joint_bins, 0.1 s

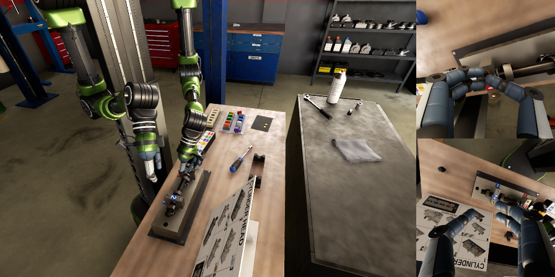R joints -7 -7 125 -26 -87 -144, 448 -221 1110, 0 0 -100, -82 57 0, 35, tips 0 -27 146, 12 25 147, -12 25 147. L joints -36 -5 92 26 -64 127, 374 -28 920, 0 11 -99, 15 -98 -11, 0, tips 0 8 128, 12 -10 130, -12 -6 129. Torso joints 839. Base. Camera 907 -401 1599, -59 52 -62, 68 73 -2

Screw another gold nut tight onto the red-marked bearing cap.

128 128 128 128 128 128 70 128 128 128 128 128 128 128 128 128 126 132 124 126 109 95 0 128 128 128 128 128 128 128 128 128 128 128 128 128
